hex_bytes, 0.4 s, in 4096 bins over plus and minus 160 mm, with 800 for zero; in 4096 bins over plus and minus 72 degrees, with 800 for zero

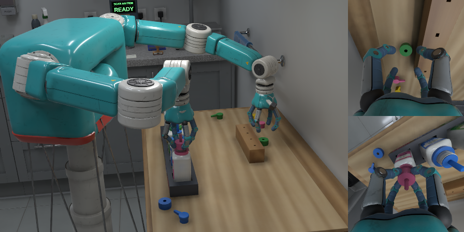R -7 566 1164, 0 100 0, 91 0 42, 30, tips 0 -21 122, 22 0 122, 0 22 122, -21 0 122. L 287 645 1439, 0 100 0, -60 0 -80, 60, tips 0 37 123, 36 0 123, 0 -37 123, -37 0 123. Base. Camera 730, -2 38 92, 100 5 0

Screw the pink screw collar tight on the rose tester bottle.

8037FD7F97FF807D4EE2380080080080080080080080080080080080080080080080080080086C800800800800800800800800800800800800800800800
